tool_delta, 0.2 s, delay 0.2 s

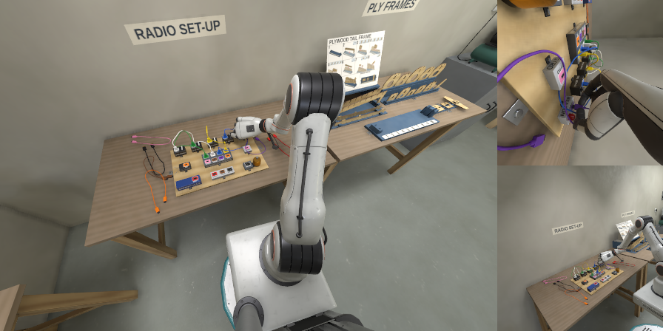R -52 667 725, -30 61 73, -94 -8 -32, 0, tips 23 54 153, 26 82 157, 9 65 88, -15 62 79, -31 59 72. Base. Camera 715, 0 81 58, 100 0 0

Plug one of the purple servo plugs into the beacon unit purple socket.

R506497504502501506501t505521489i504478487m500500499r501501499l501500500 B500500500
